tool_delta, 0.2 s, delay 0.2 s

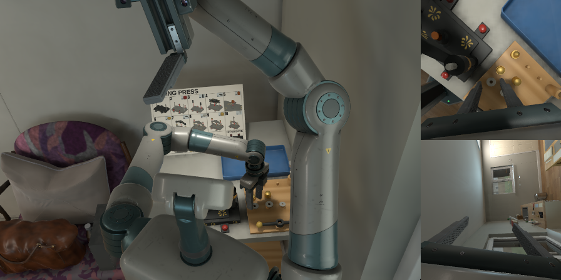R -106 216 422, -15 -8 -98, 22 97 -12, 128. L 81 1207 1003, -1 100 0, 60 1 80, 52. Base. Camera 2119, -5 66 75, 100 7 0

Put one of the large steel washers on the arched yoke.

R501500500 L499500510499500501500 B500500500
